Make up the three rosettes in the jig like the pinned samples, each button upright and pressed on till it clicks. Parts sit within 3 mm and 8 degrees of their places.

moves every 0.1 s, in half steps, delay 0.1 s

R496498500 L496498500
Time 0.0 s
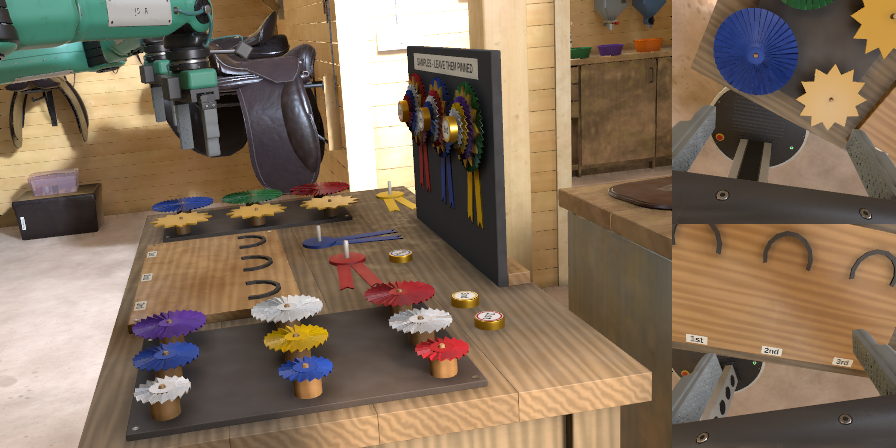C514 R443548568499600500551501414110e394491489 L410546667500600500551500414110e356505743

B502497497
B507489489
B514478478
B521467468
B526458460
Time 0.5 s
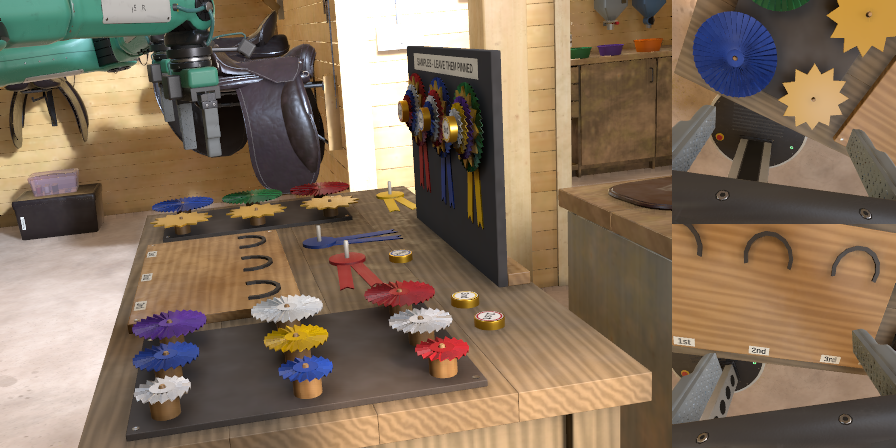C514 R446547559500600500547500412110e395491483 L418546659500600500546500411110e366505737

L504500494 B530452454
B531449450
B531448449
B530450451
B528454454
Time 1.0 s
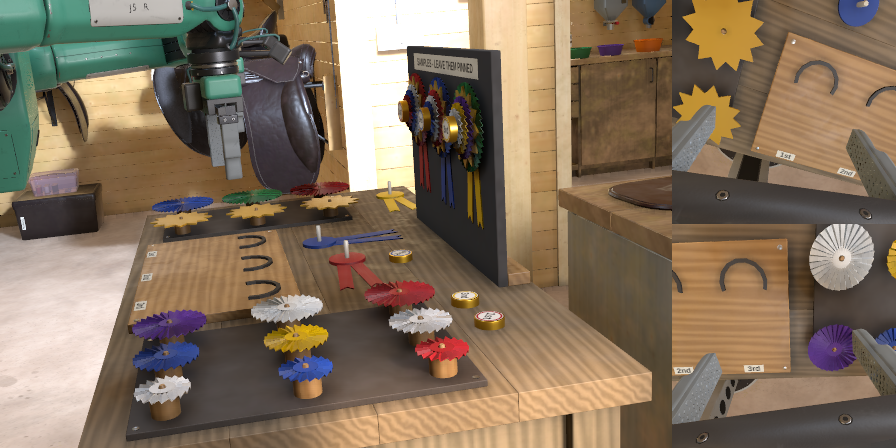C514 R462548514499600501530501405110e396491452 L453546618500600500529500404110e413505707

B524461461
B519470470
B513480480
B506491490
hold
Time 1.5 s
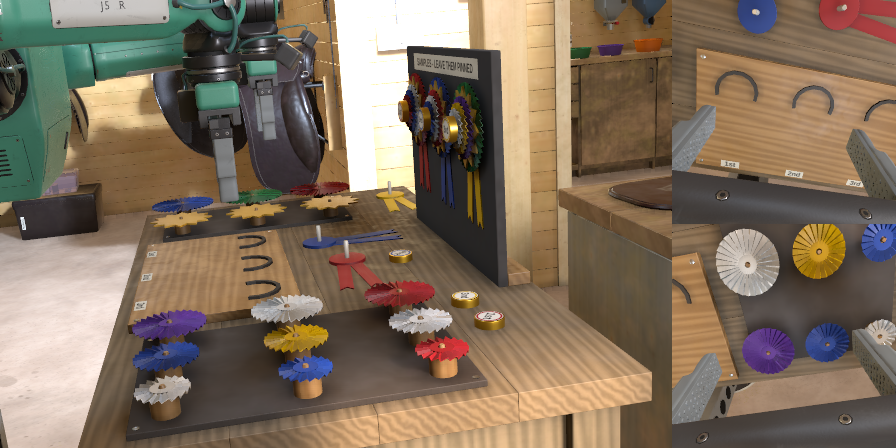C514 R466548485499600501519501402110e393490428 L469546589500600501518501402110e445505679

hold
hold
hold
hold
hold
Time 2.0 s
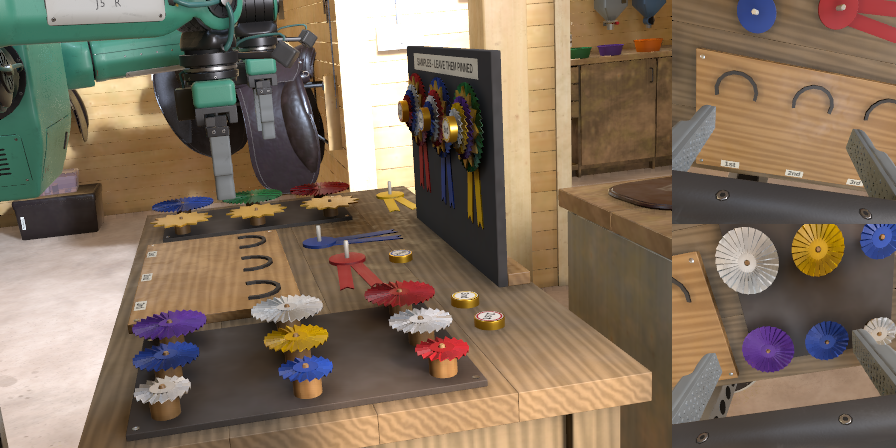C514 R466548485499600501519501402110e393491428 L469546589500600500518500402110e445505679

hold
hold
hold
hold
hold
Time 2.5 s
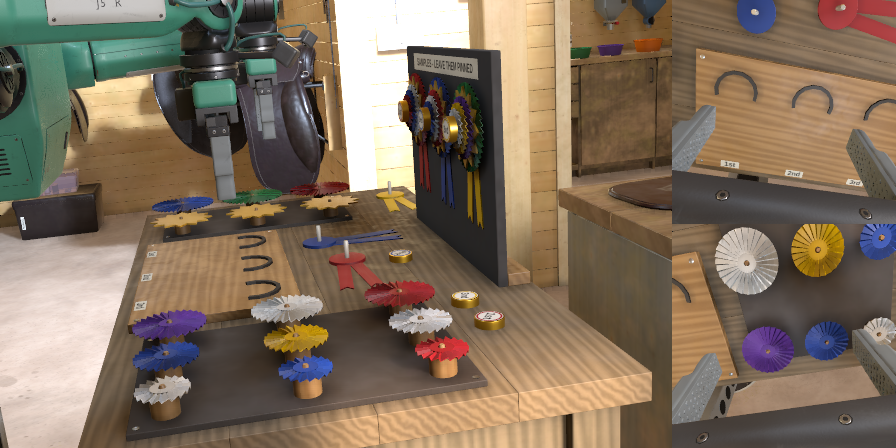C514 R466548486499600500519501402110e393491428 L469546590500600500518500402110e445505679

R498500502500500498500
R498502504502500496500
R500504506504498494500
R502506510504498492500
R504508512504498490500e498522496
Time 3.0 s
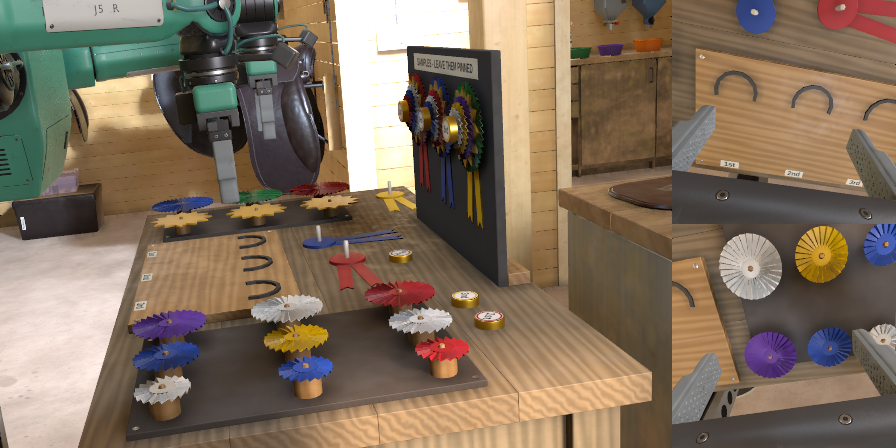C514 R467549487503600503519502402110e392493427 L469546590500600500518500402110e445505679

R508508516506496488500e500532496
R510508522506496488500e506542496
R512510528506494486500e508546496
R513510536508492484500e508546496
R517504542510492482500e514542500
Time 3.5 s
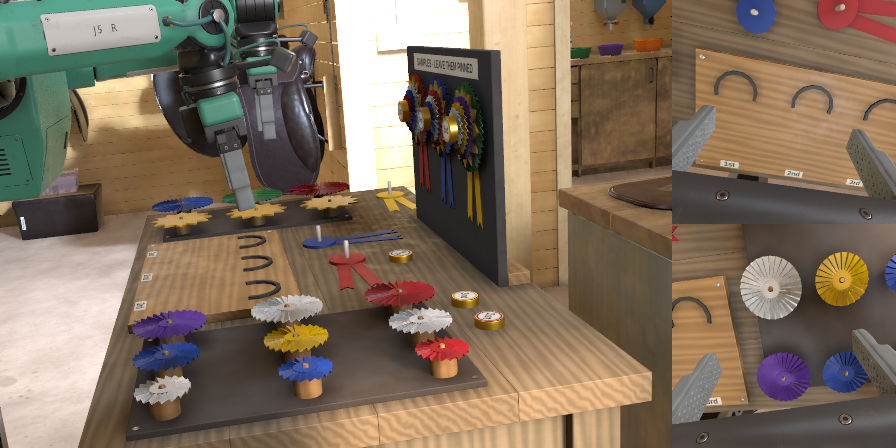C514 R471552494516598510525506403110e393502426 L469546590500600500518500402110e445505679

R517502548510490480500e520542502
R519500556508488480500e520548504
R519496562508486480500
R519492566508484480500
R519488568508484478500e536536511
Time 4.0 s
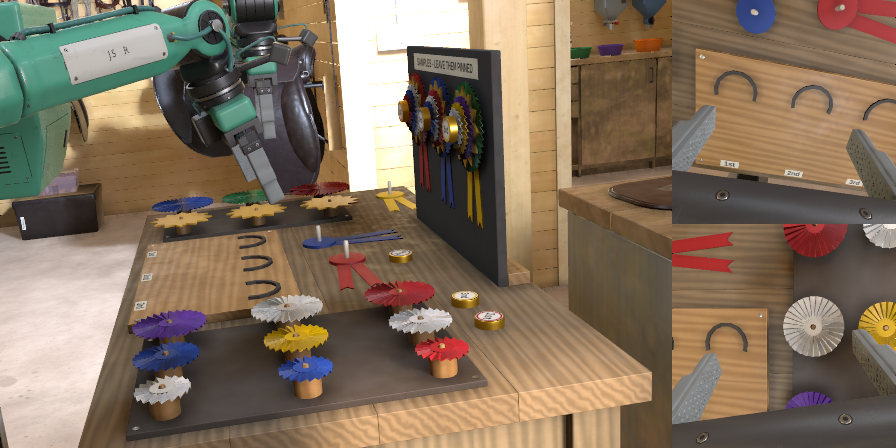C514 R477552509531592522538509408110e400517428 L469546590500600500518500402110e445505679

R515482570508484478500e532494508
R513474574508482476500e536492513
R511474576508480478500e540502515
R507476566506482482500e538506515
R503476558504484484500e534504513
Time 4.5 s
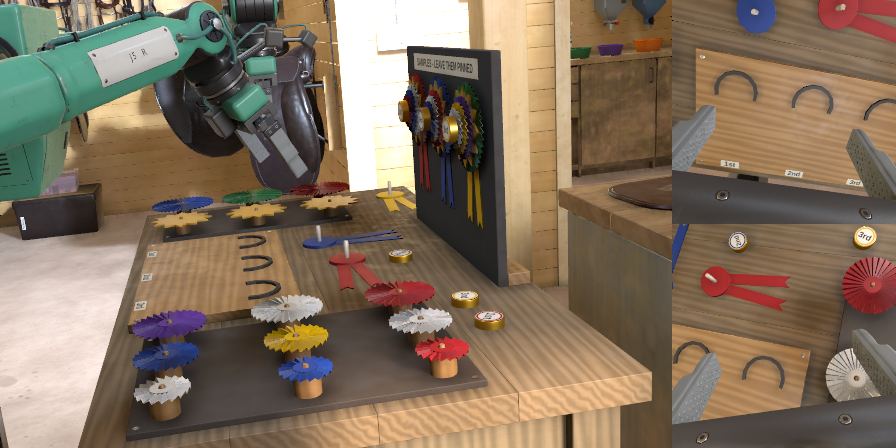C514 R480547528543584534554506416110e409517431 L469546590500600500518500402110e445505679

R501478552502486484500e532502512
R499480544502488486500e526500510
R497482538502490490500e522498508
R496486530502492492500e516498506
R498490522502494494500
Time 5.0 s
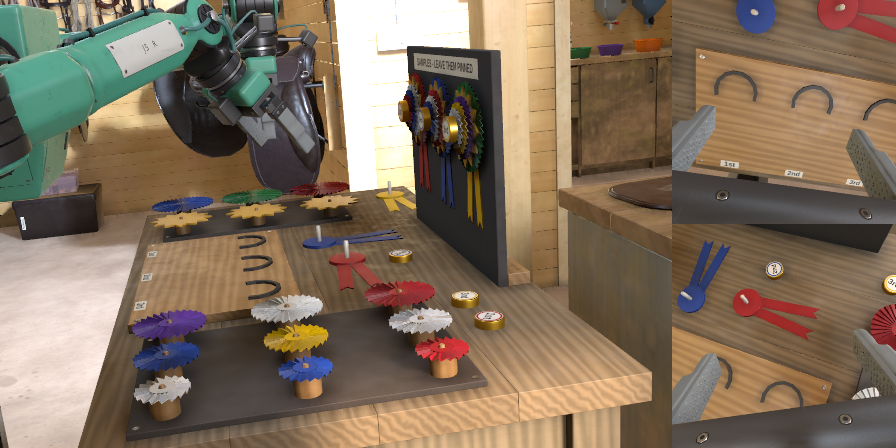C514 R481543539549577541563501423110e416517434 L469546590500600500518500402110e445505679

R498494512
R498496504500500498500
hold
hold
hold
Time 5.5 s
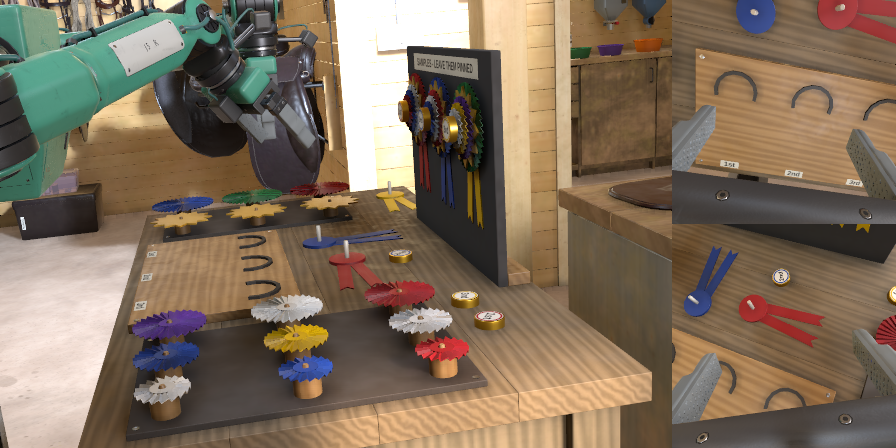C514 R481542540549576541564500423110e416517434 L469546590500600500518500402110e445505679

hold
hold
R496496502
R494496502
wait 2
R500500506498498502460 L498500506
R504512518494490506460 L504506524500498500500
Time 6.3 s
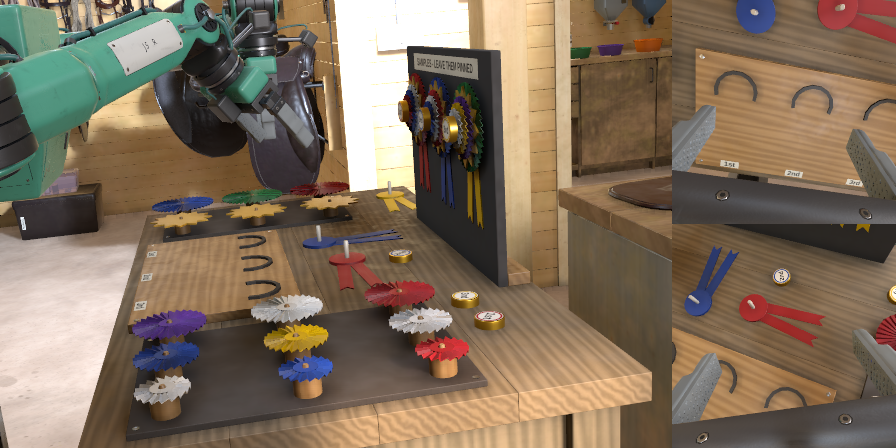C514 R480542540549577541564500423110e417517435 L469546590500600500518500402110e445505679

R511528534490482510460 L509512546
R517538546486476514460 L515518570500496500500
R519544552484474516500 L519524586500494500500
R517544552484472514500 L523526596500494500500
R517544548482472512500 L523528598500494500500
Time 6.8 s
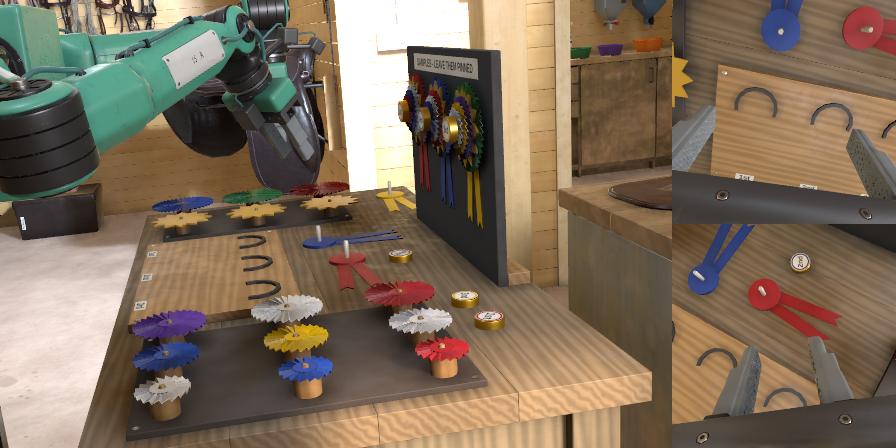C514 R484550549534585540576500436040e431523443 L473550604500600500521500402110e440508690

R519542546480472512500 L520528600500492498500
R519544548480472512500e565514567 L522528600500492498500
R519544548480472510500e561510569 L522528600500494500500
R521542546480472510500 L522528602500494500500
R521542546478472508500 L522528600500494500500
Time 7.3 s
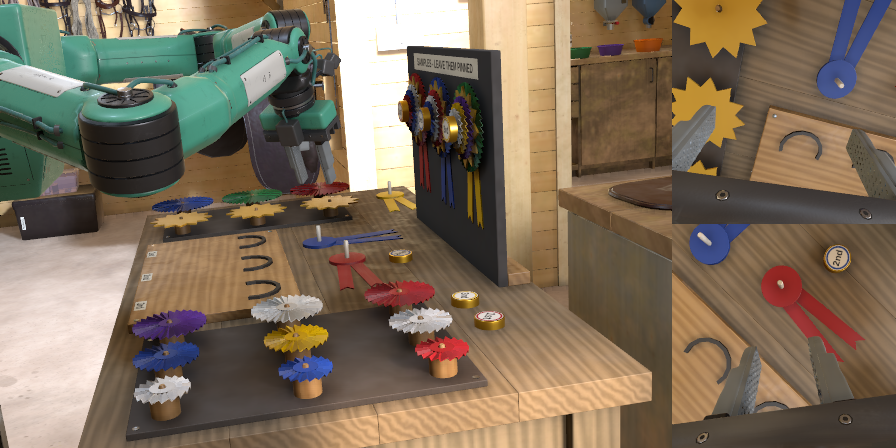C514 R490563563514594530591500459040e448527461 L479559632500600500527500404110e428513709

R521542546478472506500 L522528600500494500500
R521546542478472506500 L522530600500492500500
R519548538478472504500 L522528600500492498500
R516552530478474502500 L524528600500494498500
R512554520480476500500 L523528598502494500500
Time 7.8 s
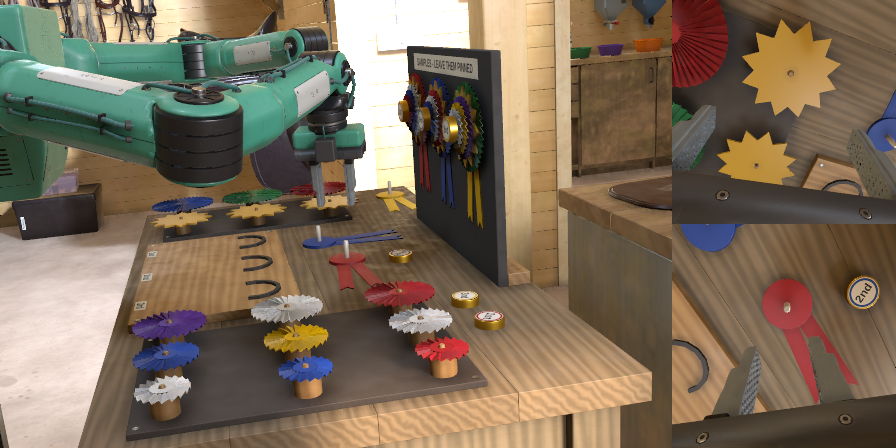C514 R497578576501600509599500488040e462531486 L487568663500600499534499406110e414517724

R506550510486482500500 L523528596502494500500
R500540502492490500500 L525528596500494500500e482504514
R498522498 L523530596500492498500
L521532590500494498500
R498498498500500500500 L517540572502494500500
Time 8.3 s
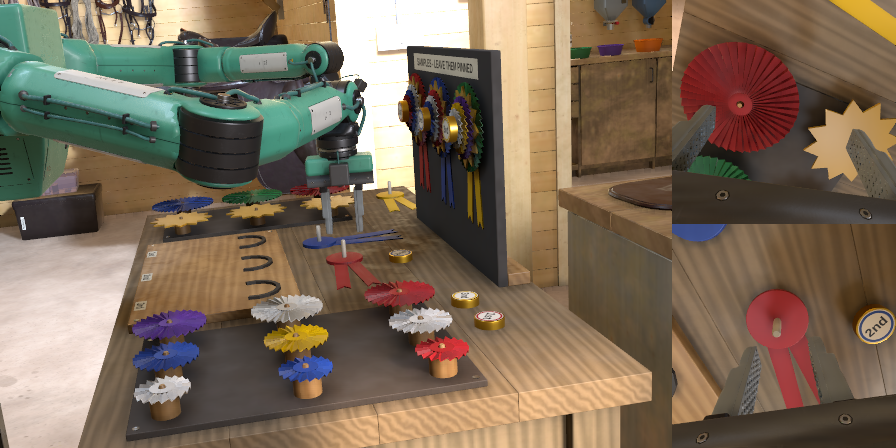C514 R499588578500600500600500500040e464533491 L493576688500600499539500408110e408519728

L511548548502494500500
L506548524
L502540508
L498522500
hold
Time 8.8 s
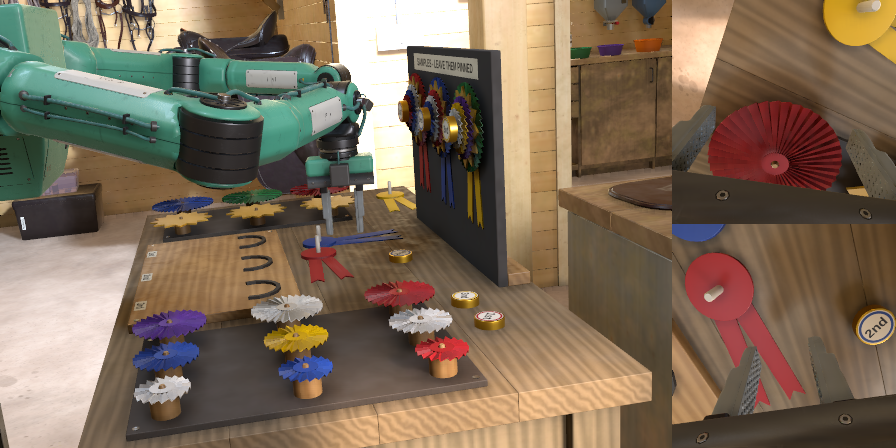C514 R499589578500600500600500500040e464533491 L496589700499600500542500409110e407523728

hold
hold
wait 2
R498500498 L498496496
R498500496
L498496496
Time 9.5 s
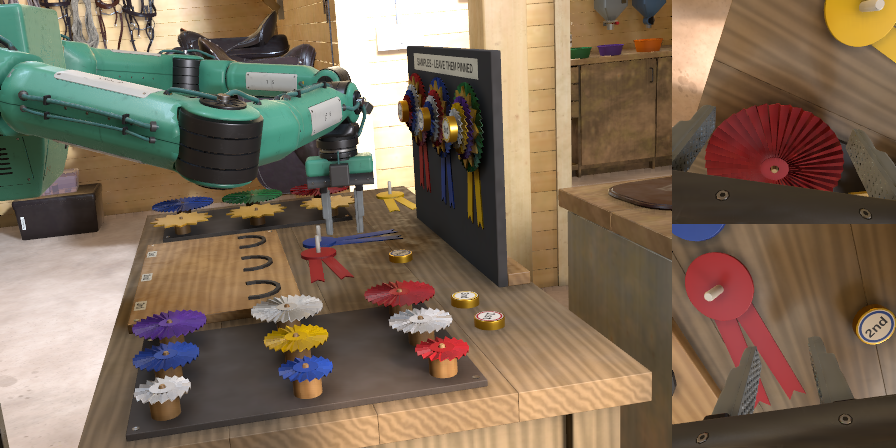C514 R499589578500600500600500500040e464533491 L496590700500600500542500409110e407524728

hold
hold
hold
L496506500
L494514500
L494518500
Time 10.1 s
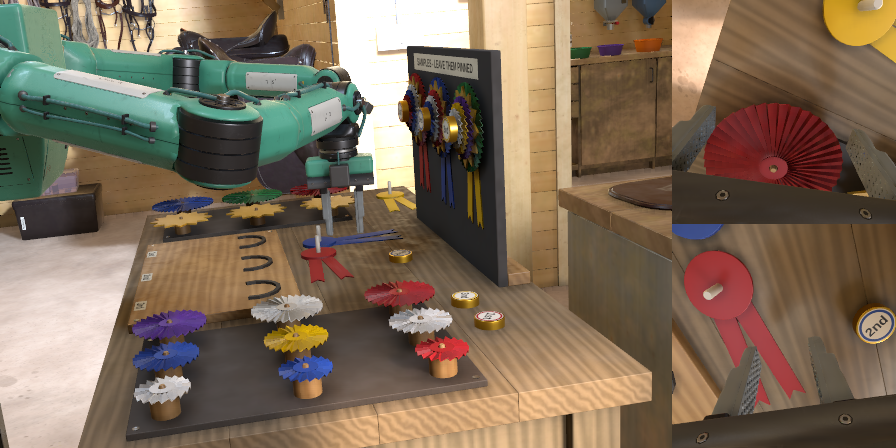C514 R499589577500600500600500500040e464533491 L496590700500600500542500409110e407524728

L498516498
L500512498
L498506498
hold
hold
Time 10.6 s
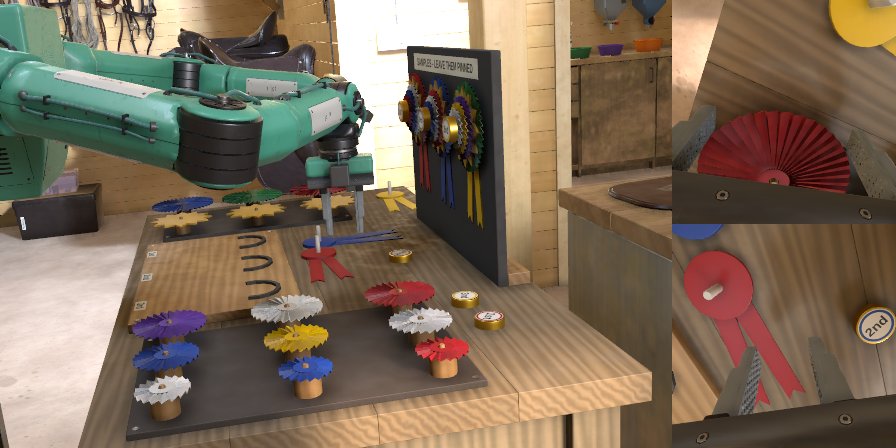C514 R499589577500600500600500500040e464533491 L496595700500600500542500409110e407526727

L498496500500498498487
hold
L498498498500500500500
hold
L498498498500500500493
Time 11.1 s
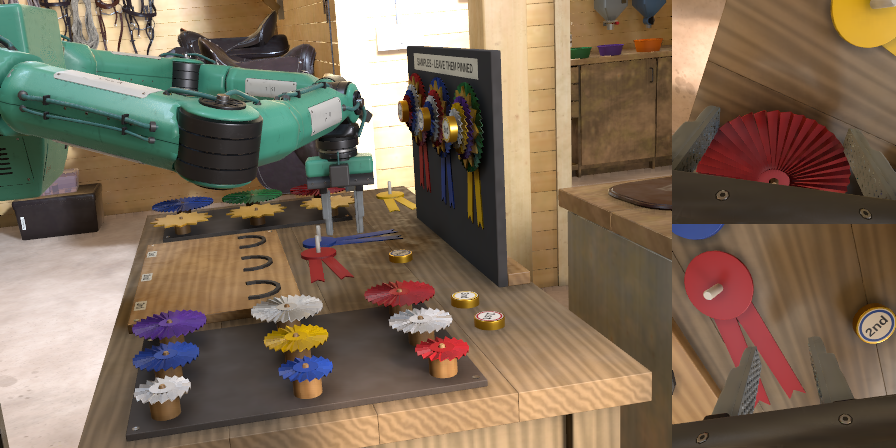C514 R499589577500600500600500500040e464533491 L496595700500600500542500409103e407526728

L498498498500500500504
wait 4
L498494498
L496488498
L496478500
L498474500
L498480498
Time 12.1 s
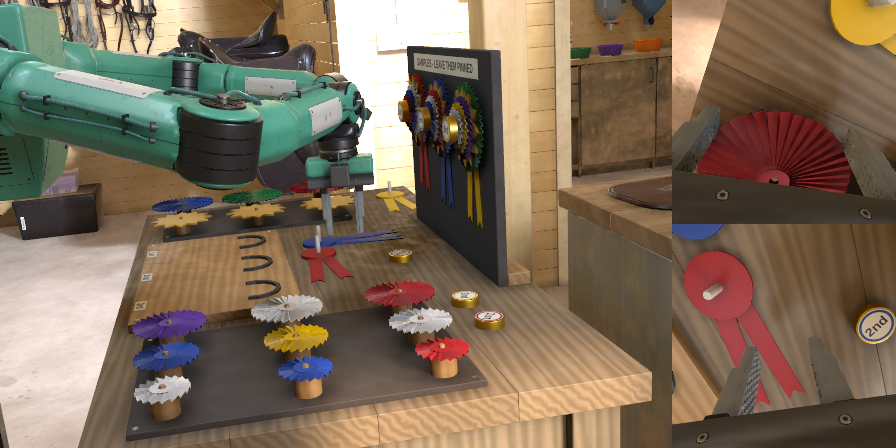C514 R499589578500600500600500500040e464533491 L495592700500600500543500409103e406525728

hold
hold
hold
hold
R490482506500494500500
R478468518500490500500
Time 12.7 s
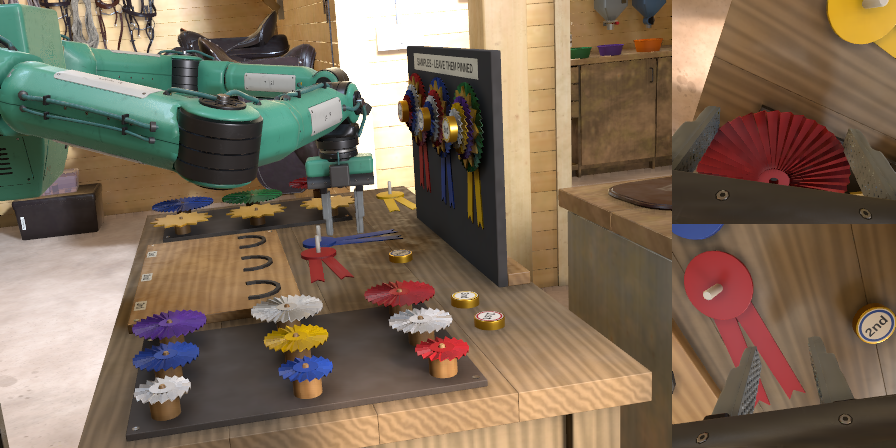C514 R498588578500600500600500500040e464533491 L495590700500600500543500409103e406524728

R464474531500486498500
R451490541500484500500e510496526
R453500541500484500500
R461506535500486500500
R474518520500490500500
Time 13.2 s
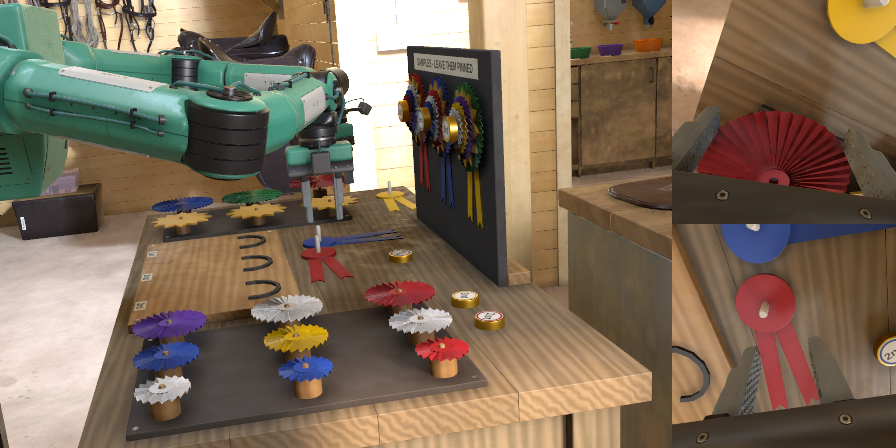C514 R488585587500600500599500514040e466532497 L495590700500600500543500409103e406524728

R488524508
R496516500
hold
hold
hold
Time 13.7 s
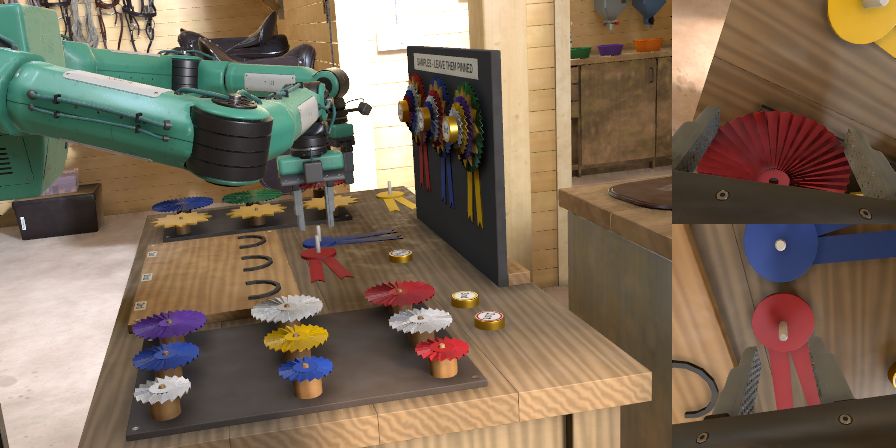C514 R486589589500600500598500517040e466534498 L495590700500600500542500409103e406524728

R498508504
R496520510
R496530508
R498532502
R498528498
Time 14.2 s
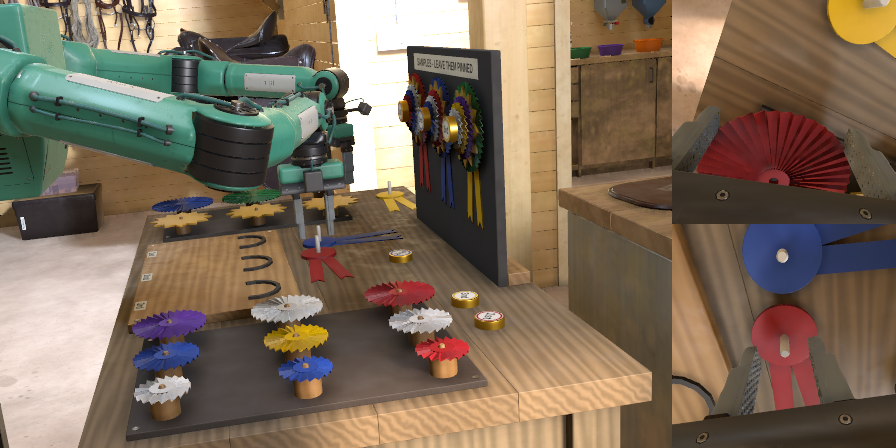C514 R485594591500600499598500517040e466536500 L495590700500600500543500409103e406524728

R498522496
R498510498
R498502498
hold
R498498498500500500460
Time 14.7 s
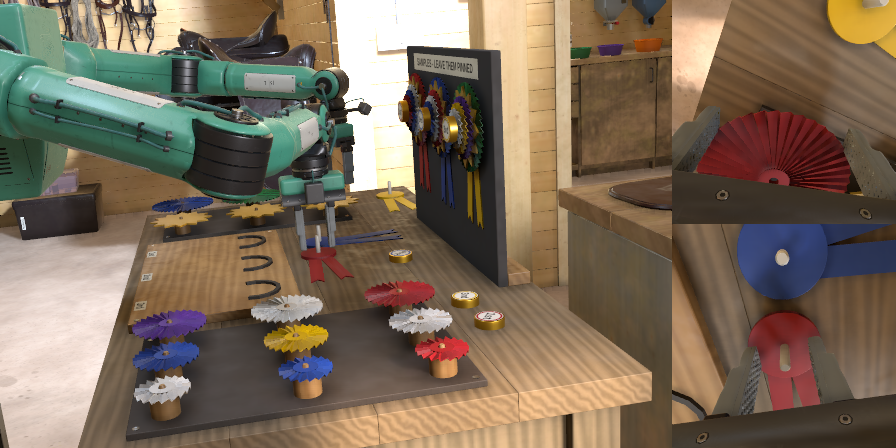C514 R485598591500600500598500517040e465539500 L495590700500600500542500409103e406524728

hold
hold
hold
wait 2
R498496498
R498492498
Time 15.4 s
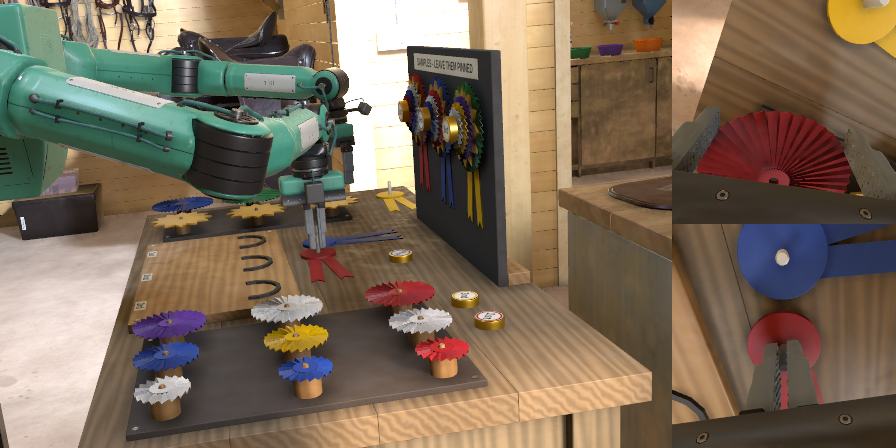C514 R485598591500600500598500517006e465539500 L495590700500600500543500409103e406524728

R500484498
R500476498
R498478498
R498488498
hold
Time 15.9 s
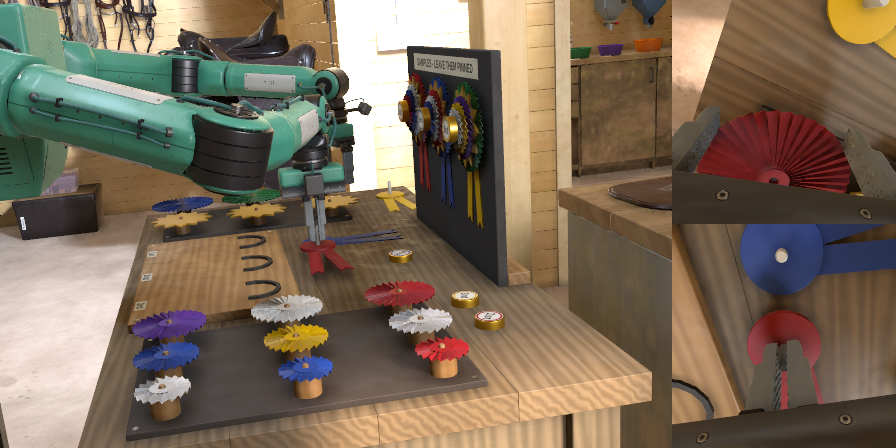C514 R485594591500600500598500517006e465537500 L495590700500600500542500409103e406524728

hold
R498476498
R496454500
R494444500500508500500
R490448502502518500500e508476504
